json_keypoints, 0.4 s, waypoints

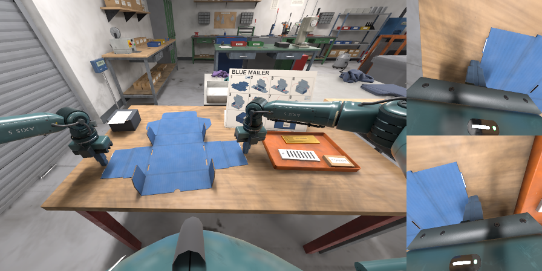R 516 -221 12, 0 -1 -100, 3 -100 1, 0. L 491 370 12, 0 2 -100, 4 -100 -2, 0. Base. Head -4 40. Camera 113 -6 447, 76 -5 -64, -7 -100 0
{"right": {"points": [515.9, -219.3, 132.1, 515.8, -210.6, 12.0, 516.3, -230.6, 12.2]}, "left": {"points": [491.1, 368.6, 132.1, 491.1, 360.4, 12.0, 490.4, 380.4, 12.3]}, "base": [0.0, 0.0, 0.000], "head": [-0.069, 0.698]}

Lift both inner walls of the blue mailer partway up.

{"right": {"points": [516.4, -215.5, 141.6, 516.0, -206.4, 21.5, 516.6, -226.4, 21.7]}, "left": {"points": [491.3, 365.0, 140.8, 491.0, 355.7, 20.8, 490.3, 375.7, 20.9]}}
